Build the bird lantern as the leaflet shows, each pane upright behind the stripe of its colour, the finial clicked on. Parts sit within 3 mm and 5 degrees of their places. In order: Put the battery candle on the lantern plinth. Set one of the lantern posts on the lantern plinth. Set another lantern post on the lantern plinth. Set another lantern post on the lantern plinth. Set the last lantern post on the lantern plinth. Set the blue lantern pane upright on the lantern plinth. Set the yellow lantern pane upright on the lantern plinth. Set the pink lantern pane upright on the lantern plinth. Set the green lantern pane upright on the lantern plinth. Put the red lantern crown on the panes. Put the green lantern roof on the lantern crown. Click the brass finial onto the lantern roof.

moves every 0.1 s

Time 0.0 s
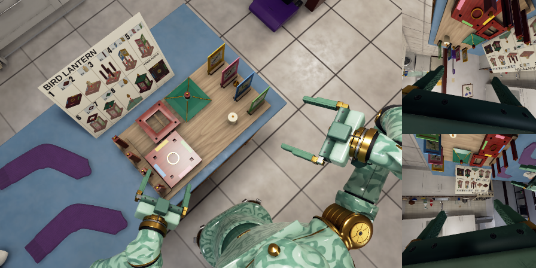C578 R561652291426552543457514411110e639677298 L485696259516550585407478531110e432717181

hold
R500498499 L500498499
R501494498e504494497 L501494499e499489494
R501489498e507488494 L501489499e498481489
R502484498e508484493 L501484498e500477488
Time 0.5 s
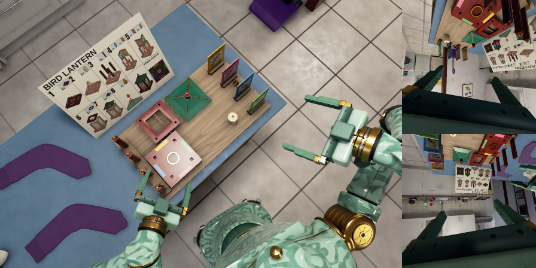C578 R561649290426552543457514411110e640674297 L485693258516550585407478531110e431712179

R501481498e508481492 L501480498e501474488
R500476499e507477492 L500476499e502471489
R501473499e505474492 L500473499e502469491
R501471499e504474492 L500471499e502468493
R500474499e504476493 L501474499501500500500e502472493
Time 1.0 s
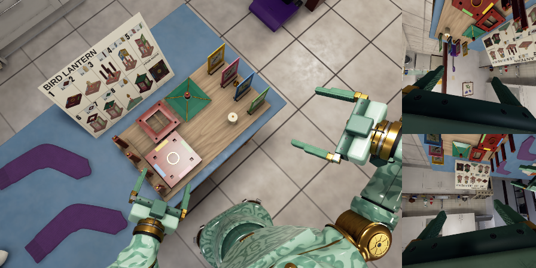C578 R562636290426552543457514411110e643661293 L485680258516550585407478531110e432696174

R500479499e504480495 L500480500e502478493
R500480500501500501500e503482496 L500481500e502479495
R500482500e503483496 L500482500e503480496
R500481500e503481496 L500480499e503479496
R500480499e502480496 L500480499e503478495
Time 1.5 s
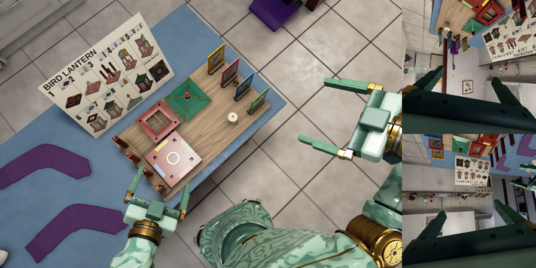C578 R561625290426551544457514411110e645650290 L485669258516549585407478530110e434685171

R500479499e502479496 L500479499e502477496
R500481500e502481496 L500482500e502479496
R501482500e502482497 L500483500e502481497
R500482500e502481497 L500482500e502480497
R500481500e502481497 L500481500e502479497
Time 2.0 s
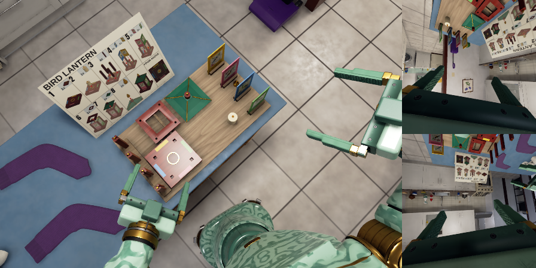C578 R561614290426551544457514411110e646640288 L485658258516550585407478530110e435673169

R500482500e502481497 L500481499e502480497
R500481500e502480497 L500481499e502479497
R500481500e502480497 L500481500e502479497
R500480500e501479497 L500480500e502478498
R500481500e501480497 L501481500e502478498
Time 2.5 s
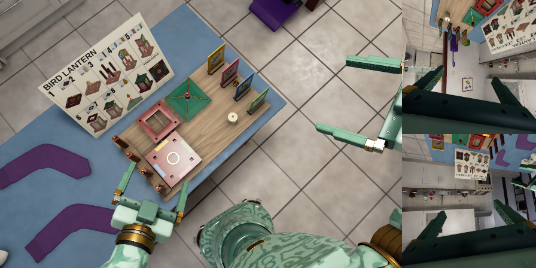C578 R561604290426551544457515411110e647630286 L485648258516549585407478530110e436662167

R500481499499500500500e501480498 L500480500499500500500e501478498
R500480500e501479498 L500480500e502478497
R500478500e502478497 L500479500e501477496
R500480500e502479497 L500481500e501478496
R500484500e503482498 L500484499e501480495
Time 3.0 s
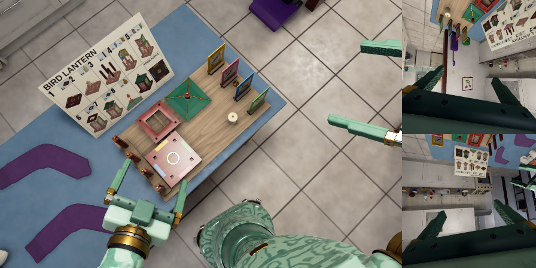C578 R561593290426551543457514411110e648618285 L485638259516550585407478531110e436650166

R500489500e503487499 L500489500e501485495
R501494500e502492499 L500493500e499490497
L500498500
R500499500
hold
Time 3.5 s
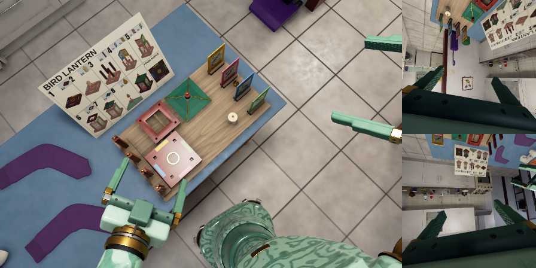C578 R561592291426551543457514411110e649615285 L485636259516550585407478531110e437646164

hold
hold
B501499503
B505494511
B510487524
B516481538
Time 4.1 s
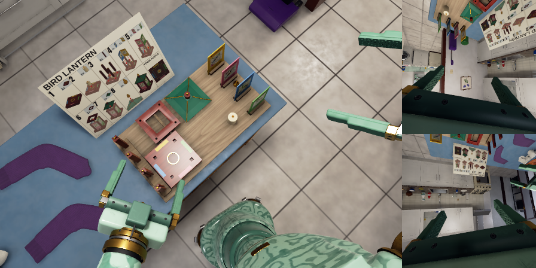C578 R558591292424551541461514409110e646615291 L483635258513550586406478527110e438645163

B521476549
B525472558
B528469564
B530467567
B530467567
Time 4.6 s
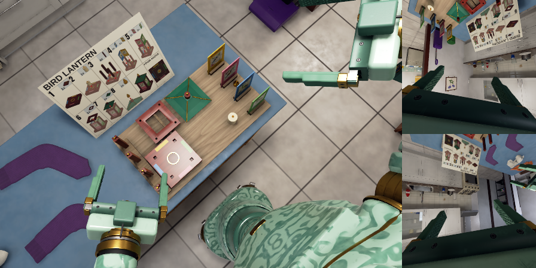C578 R539591308417551523481514403110e625615325 L473635258494550586403478506110e450645155

B528469563
B525472557
B521476549
B516481537
B510488524
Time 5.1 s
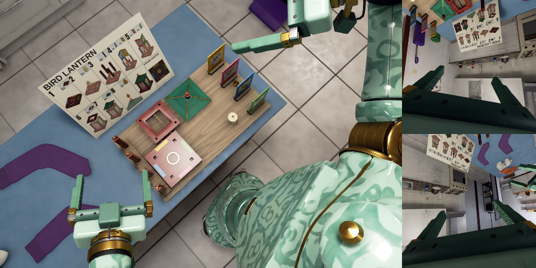C578 R518592318414551506501514401110e600615351 L463636256477550583403478487110e462645150

hold
hold
hold
hold
hold
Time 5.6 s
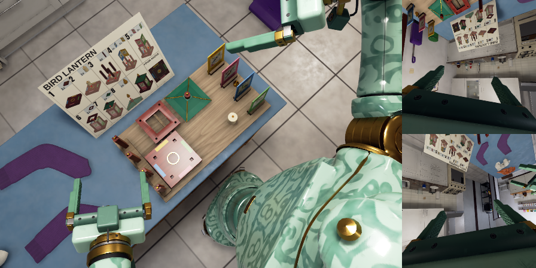C578 R517591318414551505503514401110e597615353 L463635255476550583404478485110e463645149

hold
L500501499500499498500
L499505498501497494500
L498510498501494489500
L497516498502491483500e503510496
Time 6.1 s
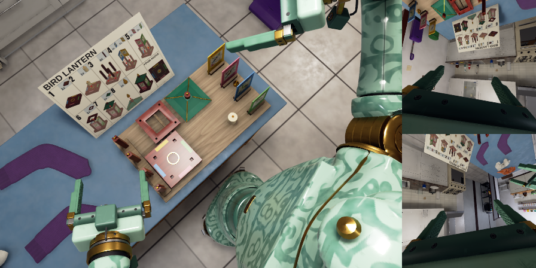C578 R517591318414551505502514401110e597615353 L462638255477551583403487481110e463646149

L496522497503488477500e504515494
L496528495503485471500e506515492
L497532493502481467500e506515491
L497536492502478463500e508516490
L498541491502476460500e510519488
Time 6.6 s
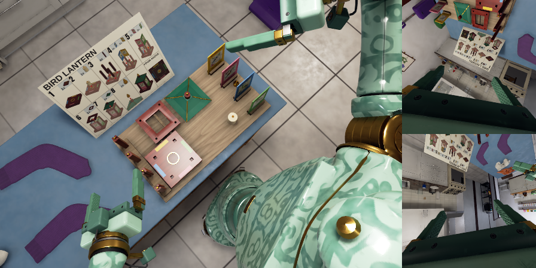C578 R517591318414551505502514401110e597615353 L460654252483558580421541453110e466655144

L499543489501473458500e511517486
L501545487500471456500e512516486
L503546485499469455500e513515485
L505546483498467456500e514514485
L507545482497467457500e514511485
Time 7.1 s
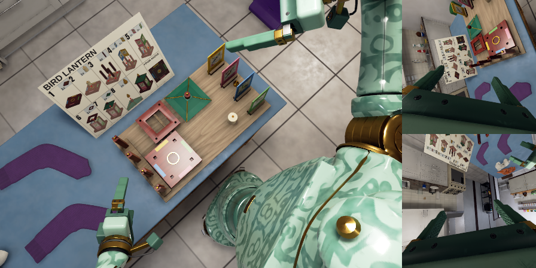C578 R517591318414551505502514401110e597615353 L461678245492567574508574433110e474664136

L509543482496467459500e514510485
L509541481495468461500e514509485
L510538481495469464500e513506486
L511534482494471467500e511504488
L511530483494474471500e511503489
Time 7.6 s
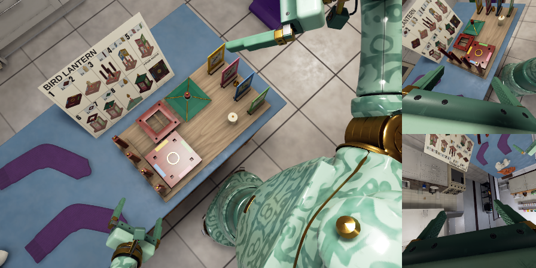C578 R517591318414551505502514401110e597615353 L465698236500573568579541455110e481668128

L510525485495478476500e510503491
L509521487495481481500e508502492
L507516490496485485500e505501494
L505510493497490490500e503500496
L503505496498495495500
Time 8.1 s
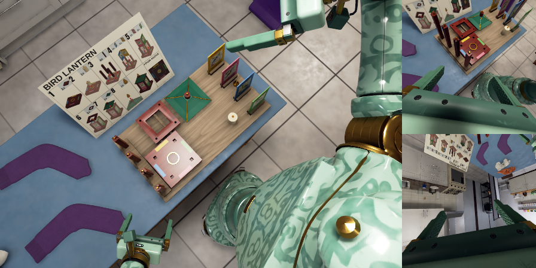C578 R517591318414551505502514401110e597615353 L470711229506577563599502488110e485668125

hold
L501501499
hold
hold
L500499500
R500501498500499500500
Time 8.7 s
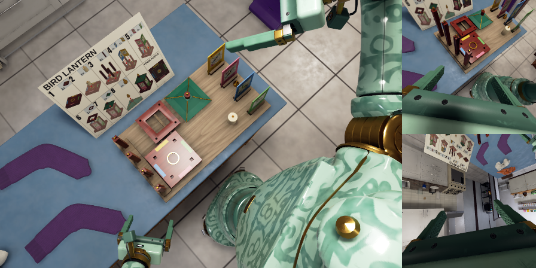C578 R517591318414551505502514401110e597615353 L470711229506578563599501490110e485668124

R498503495499497500500 L500499500500500499500
R496505491498494499500
R494508487497492499500e498504501 L500500500500500500500
R492511481495489499500e499506502
R492513476493486499500e495509502
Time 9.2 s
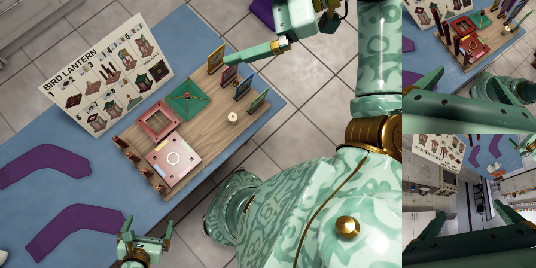C578 R514595312415552492515509402110e596617353 L470711229506578563599500490110e485668124

R492514472491484499500e493513503
R493513467488482499500e493514503
R495511463485480500500e494516503
R498509461481479500500e494519503
R501505460477479501500e493523503
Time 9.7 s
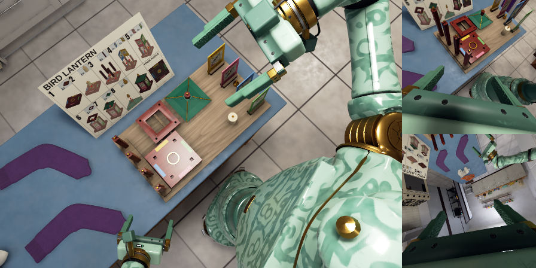C578 R511602294425547453547486413110e592625355 L470711229506578563599500490110e485668124

R503498461472481501500e494523502
R504491466468483500500e494525501
R504485473464484499500e495526501
R501478483460487498500e495528500
R497476496456492495500e497530499
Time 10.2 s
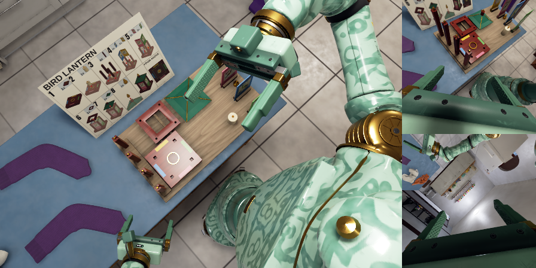C578 R512596278446505416567444452110e589638355 L470711229506578563599500490110e485668124

R490476509454496492500e497533498
R482481523453500489500e499533497
R474490536452504486500e502533496
R467505547453508481500e504533494
R461523553455511476500
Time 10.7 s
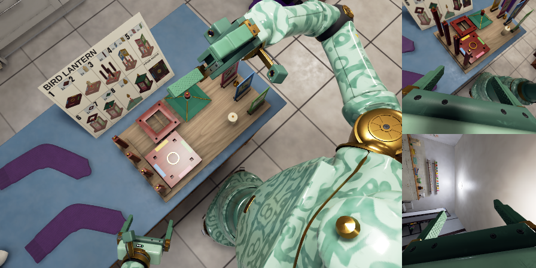C578 R501590292437453438550414515110e590654354 L470711229506578563599500490110e485668124

R459542554458512473500e506532492
R460561551461513469500e508532491
R465579544465513465500e510529490
R475592534469512463500e512526490
R486601523472510461500e512526489
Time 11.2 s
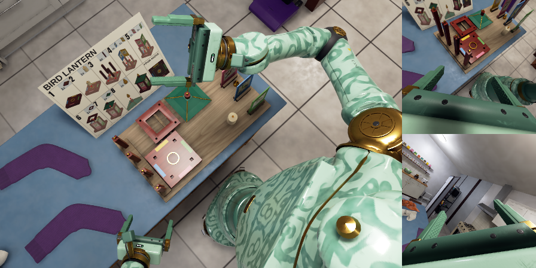C578 R482625316404474485510425566110e595670349 L470711229506578563599500490110e485668124

R497605511476508460500e512524489
R508603500480505461500e513521489
R519595490483502463500e513518490
R527588483485499465500e512516490
R533577479488497468500e512513490
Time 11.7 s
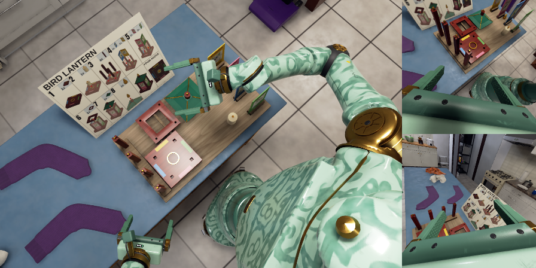C578 R488678315408539491474460588110e602681343 L470711229506578563599500490110e485668124

R536565477490496471500e511511491
R536554477491495474500e509509492
R534544478493495477500e507508493
R531534480494495481500e506506494
R526525484495495485500e506505496
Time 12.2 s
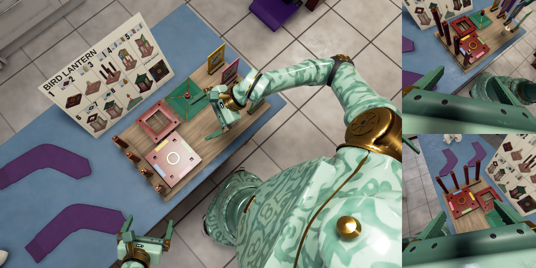C578 R507706304435572476455490589110e608687339 L470711229506578563599500490110e485668124

R520517488497495489500e504504497
R514511492498497493500e502502498
R507505495e501501499
R503502498
R500500500500500499500
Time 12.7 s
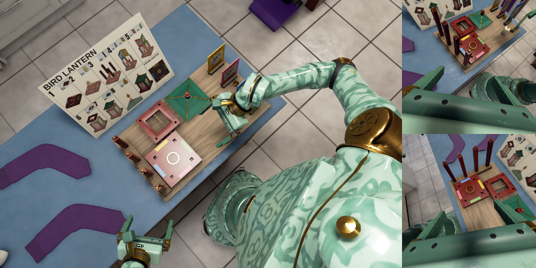C578 R513712299445578470451499587110e610688337 L470711229506578563599500490110e485668124

hold
R500499500
R501500500500500500460
R502502501500502500460
R503504503500506500464
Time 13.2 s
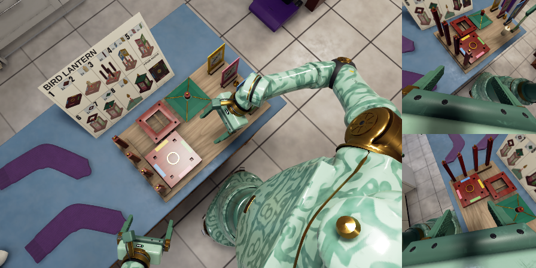C578 R514712300446579471452499588070e610688337 L470711229506578563599500490110e485668124

R505508505500511500500
R506511507500514500500
R508513508500517500500
R509514509500519500500
R509515510500519500500e516512482
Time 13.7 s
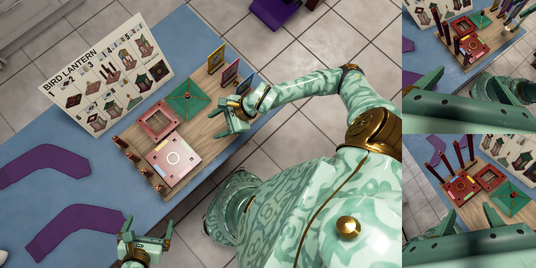C578 R517718304440579486477499597062e617691333 L470711229506578563599500490110e485668124

R509515510500519500500
R510515509500519499500
R510515509500519499500
R510515510500519500500
R510515509500519500500
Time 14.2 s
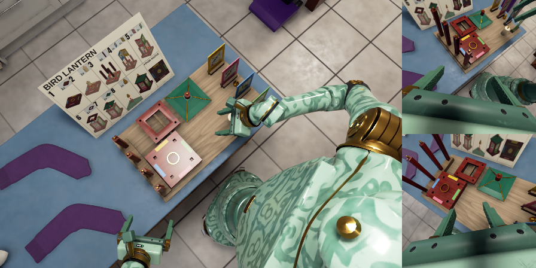C578 R522727309439579508512500599062e625697323 L470711229506578563599500490110e485668124

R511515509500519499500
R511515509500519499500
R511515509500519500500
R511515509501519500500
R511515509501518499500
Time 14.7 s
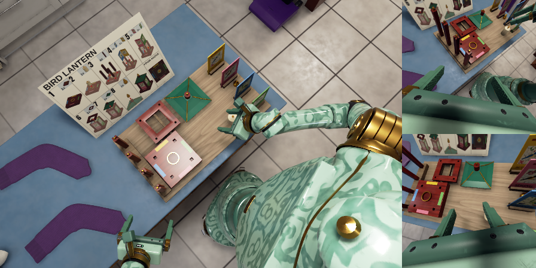C578 R528735314445579528546500589062e628704309 L470711229506578563599500490110e485668124

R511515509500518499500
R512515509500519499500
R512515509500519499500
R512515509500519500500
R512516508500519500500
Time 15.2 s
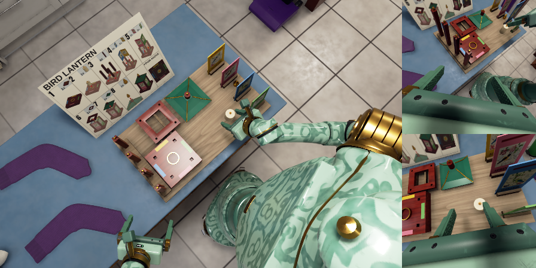C578 R534743319459579545574499568062e628709295 L470711229506578563599500490110e485668124

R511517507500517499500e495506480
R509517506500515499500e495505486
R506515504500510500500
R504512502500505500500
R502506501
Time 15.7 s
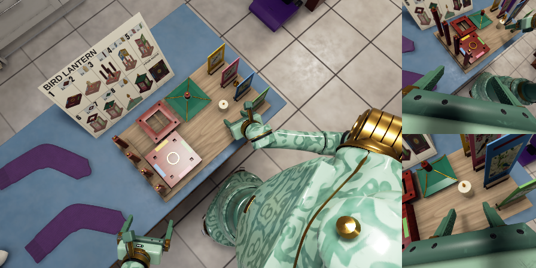C578 R539751322471580553587499549062e627711288 L470711229506578563599500490110e485668124

hold
hold
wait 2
R497500506500501500500
R492500513
R486500521
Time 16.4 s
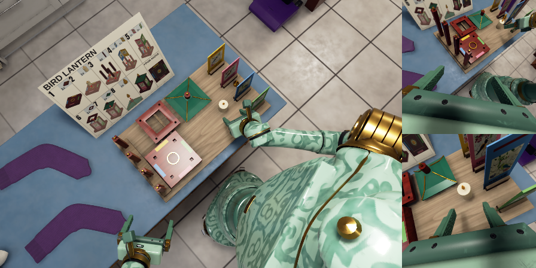C578 R538752323472580553588499548062e624711289 L470711229506578563599500490110e485668124

R482501526
R484500524501500500500
R490499516
R496499508
R499500502500500500500
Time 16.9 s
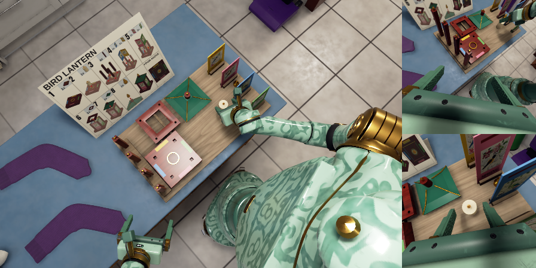C578 R530752334472579554588498548062e617712294 L470711229506578563599500490110e485668124

hold
R500499500
R500500500
R499503501
R499508503e499499506
R498513505e498499508
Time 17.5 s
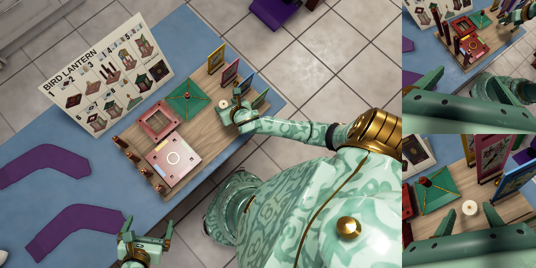C578 R530754335472579554588498548062e617712295 L470711229506578563599500490110e485668124

R497516506e497499507
R497517505e496499506
R498515505
R498512504
R499509503
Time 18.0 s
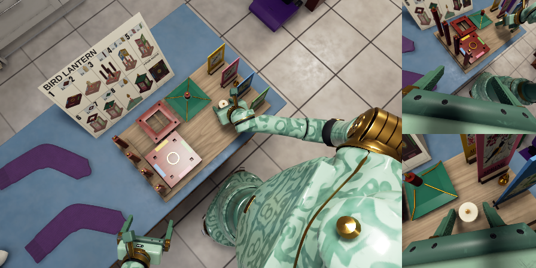C578 R528762338472579554588498548062e615712298 L470711229506578563599500490110e485668124

hold
R500501500
R500500500
R500500500500500499460
R500500500500500499460
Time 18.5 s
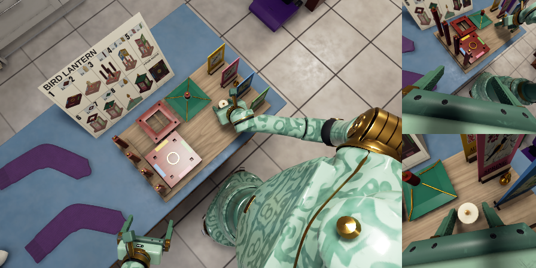C578 R528764338472579554588498548044e614712298 L470711229506578563599500490110e485668124

R500499500500500500460
R500499500500500500490
R501500500500500500490
R500500500500500500490
hold
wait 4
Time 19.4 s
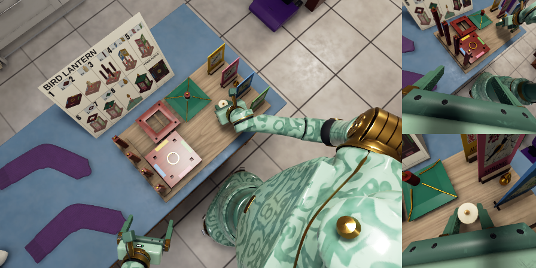C578 R528763338473579554588497548036e614712298 L470711229506578563599500490110e485668124

R500493500
R499487498500499500500
R493481492500495500500
R486477484500491500500
R477479476500487500500e492501503
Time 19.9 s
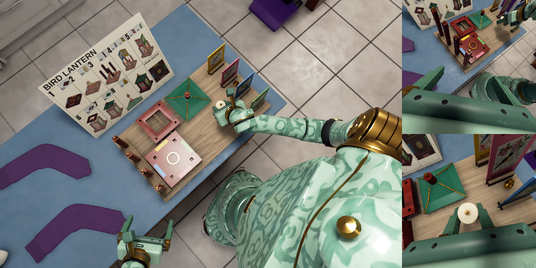C578 R524755334468580551583497556036e614712298 L470711229506578563599500490110e485668124

R471485470500484500500e488501505
R469489467500482500500e486501505
R469491466499481500500
R469492466499481500500
R469493466499482501500
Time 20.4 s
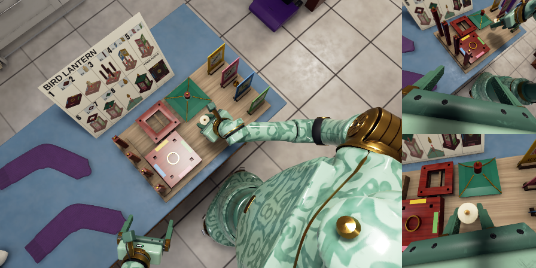C578 R507750316453580537559497580036e606713299 L470711229506578563599500490110e485668124

R469493466500482501500
R469492465500481500500e478498506
R470492466499481500500e477497507
R470493466499481500500e476497505
R471494466499482500500e474497504
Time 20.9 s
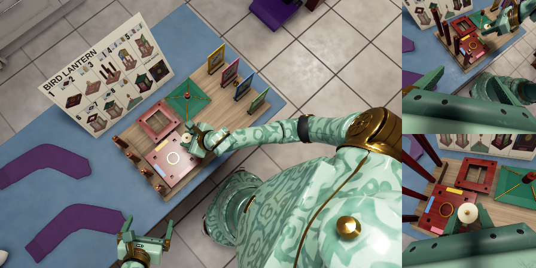C578 R492747299444580521532498595036e593712301 L470711229506578563599500490110e485668124

R471494466500482500500
R473498468499483500500
R477502472499485501500
R484505481499489501500
R492507490500494500500
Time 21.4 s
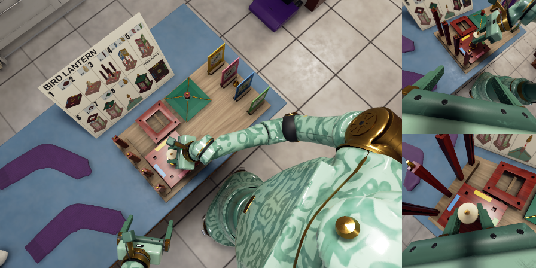C578 R479747283440580503503498600036e581710301 L470711229506578563599500490110e485668124

R497505496
hold
hold
R501500500
R501501500
R501505500
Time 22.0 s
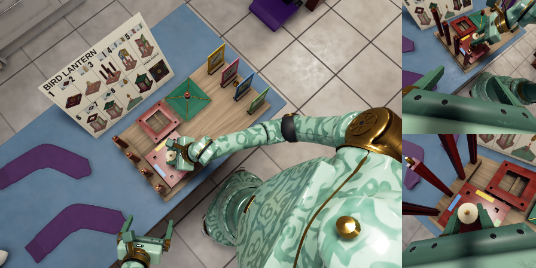C578 R479749282441580503502498600036e580710301 L470711229506578563599500490110e485668124

R501509500500500501500
R501512501
R500512501
R500510501
R500507500
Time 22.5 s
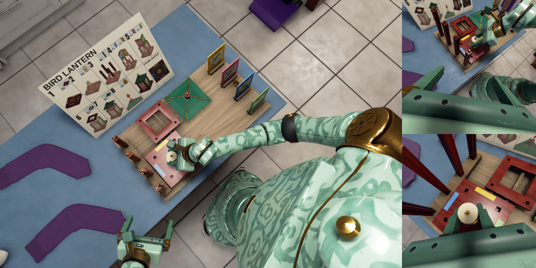C578 R479755283440580503502498600036e581710301 L470711229506578563599500490110e485668124

R501506499
R501506499
hold
hold
R500500501500500500525
